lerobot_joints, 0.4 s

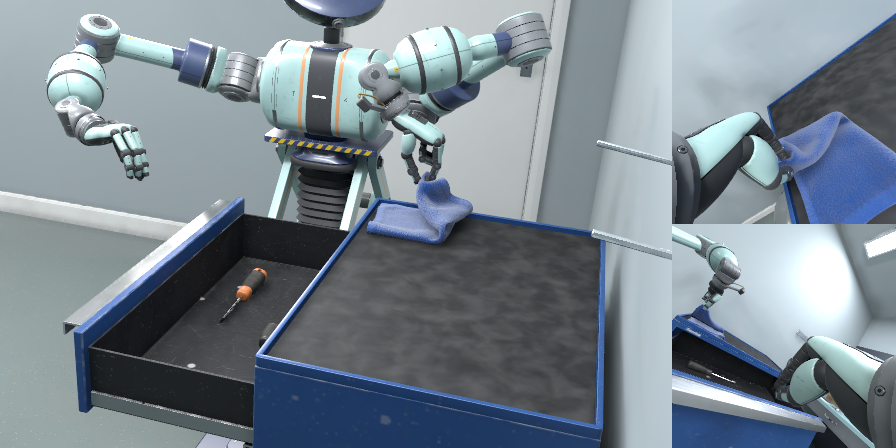R joints 127 61 -142 98 -151 -39 -114, 574 -217 227, 30 64 -71, 31 64 70, 0, tips 15 41 124, 21 51 126, 4 50 125, -12 51 122. L joints 142 45 -128 125 102 -111 154, 407 310 242, 0 8 -100, 1 -100 -8, 0, tips 14 -37 123, 16 -58 124, 7 -45 63, -10 -43 56. Torso joints 322. Camera 1979 574 779, -89 -25 -38, -29 96 6
{"right_j1.pos": 126.6, "right_j2.pos": 60.9, "right_j3.pos": -142.2, "right_j4.pos": 98.1, "right_j5.pos": -151.2, "right_j6.pos": -38.6, "right_j7.pos": -114.0, "right_grip.pos": 0, "right_thumb_x.pos": 14.7, "right_thumb_y.pos": 41.2, "right_thumb_z.pos": 124.3, "right_index_x.pos": 21.1, "right_index_y.pos": 51.2, "right_index_z.pos": 125.6, "right_middle_x.pos": 4.4, "right_middle_y.pos": 49.7, "right_middle_z.pos": 125.1, "right_ring_x.pos": -12.3, "right_ring_y.pos": 51.0, "right_ring_z.pos": 121.9, "left_j1.pos": 141.7, "left_j2.pos": 44.8, "left_j3.pos": -128.0, "left_j4.pos": 124.8, "left_j5.pos": 101.9, "left_j6.pos": -111.3, "left_j7.pos": 153.5, "left_grip.pos": 0, "left_thumb_x.pos": 14.3, "left_thumb_y.pos": -36.8, "left_thumb_z.pos": 123.1, "left_index_x.pos": 16.0, "left_index_y.pos": -57.6, "left_index_z.pos": 124.4, "left_middle_x.pos": 6.8, "left_middle_y.pos": -44.8, "left_middle_z.pos": 62.6, "left_ring_x.pos": -10.0, "left_ring_y.pos": -43.4, "left_ring_z.pos": 55.6, "t1.pos": 321.7}

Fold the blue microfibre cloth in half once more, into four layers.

{"right_j1.pos": 126.6, "right_j2.pos": 60.9, "right_j3.pos": -142.2, "right_j4.pos": 98.2, "right_j5.pos": -151.2, "right_j6.pos": -38.5, "right_j7.pos": -114.0, "right_grip.pos": 0, "right_thumb_x.pos": 15.0, "right_thumb_y.pos": 45.1, "right_thumb_z.pos": 123.1, "right_index_x.pos": 20.3, "right_index_y.pos": 48.2, "right_index_z.pos": 123.9, "right_middle_x.pos": 4.5, "right_middle_y.pos": 49.6, "right_middle_z.pos": 124.5, "right_ring_x.pos": -12.3, "right_ring_y.pos": 51.7, "right_ring_z.pos": 121.9, "left_j1.pos": 137.2, "left_j2.pos": 38.5, "left_j3.pos": -128.7, "left_j4.pos": 125.5, "left_j5.pos": 101.6, "left_j6.pos": -110.5, "left_j7.pos": 160.6, "left_grip.pos": 0, "left_thumb_x.pos": 16.9, "left_thumb_y.pos": -48.7, "left_thumb_z.pos": 119.2, "left_index_x.pos": 18.3, "left_index_y.pos": -45.2, "left_index_z.pos": 119.8, "left_middle_x.pos": 6.7, "left_middle_y.pos": -44.8, "left_middle_z.pos": 62.6, "left_ring_x.pos": -10.0, "left_ring_y.pos": -42.8, "left_ring_z.pos": 55.9, "t1.pos": 321.7}
